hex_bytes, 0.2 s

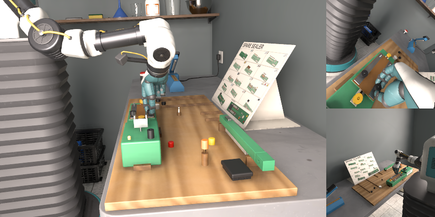R -48 224 798, 0 100 0, -25 0 97, 10, tips 14 34 124, 24 60 124, 6 57 124, -10 40 64, -21 39 57. Base. Camera 315, -1 27 96, 100 5 0

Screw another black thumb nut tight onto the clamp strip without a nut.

8047FB80A7F77FEC24FFF80482F7E77F87E37F67F97E87FF8017FF7E280A80E7EF800800800
